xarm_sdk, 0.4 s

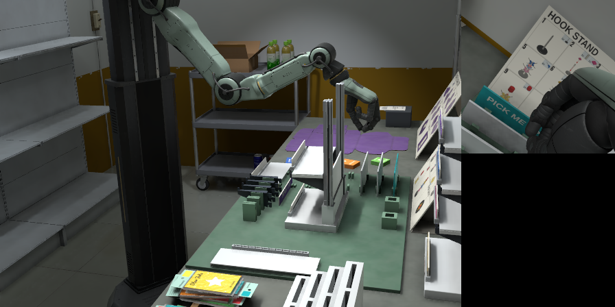R 685 365 214, 0 -1 -100, 80 60 0, 0, tips 21 52 145, 30 67 148, 8 67 147, -13 48 76. Base. Camera 1916 -996 705, -79 54 -30, 58 81 -5
arm.set_servo_cartesian([685.4, 365.5, 214.2, -179.7, 0.2, 126.8])
arm.set_gripper_position(0)
arm.move_thumb(20.7, 51.6, 144.8)
arm.move_index(29.8, 67.3, 147.6)
arm.move_middle(7.6, 66.7, 146.9)
arm.move_ring(-13.5, 48.4, 75.7)
base.move(0.0, 0.0, 0.0)

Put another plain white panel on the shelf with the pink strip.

arm.set_servo_cartesian([685.1, 381.3, 147.4, -180.2, 0.1, 126.3])
arm.set_gripper_position(97)
arm.move_thumb(19.5, 39.7, 149.0)
arm.move_index(30.8, 72.3, 149.6)
arm.move_middle(7.8, 72.0, 149.9)
arm.move_ring(-13.5, 48.4, 79.6)
base.move(0.1, 0.0, 0.0)
